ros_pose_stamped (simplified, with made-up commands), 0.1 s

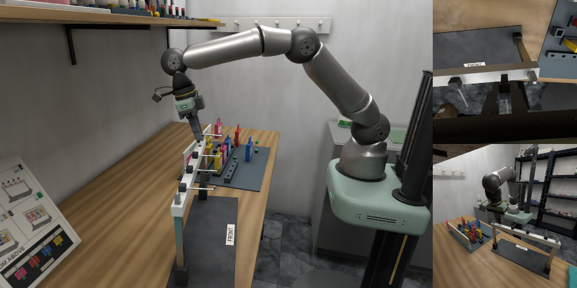R 567 228 271, -29 -5 -96, 17 -99 0, 15. Base. Camera 306 994 573, 24 -89 -38, -96 -26 1
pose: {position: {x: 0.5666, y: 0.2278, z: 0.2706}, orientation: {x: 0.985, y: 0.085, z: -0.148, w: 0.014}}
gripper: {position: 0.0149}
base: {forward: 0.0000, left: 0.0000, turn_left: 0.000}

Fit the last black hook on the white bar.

pose: {position: {x: 0.5658, y: 0.2274, z: 0.2700}, orientation: {x: 0.984, y: 0.083, z: -0.159, w: 0.013}}
gripper: {position: 0.0000}
base: {forward: 0.0001, left: 0.0001, turn_left: 0.000}
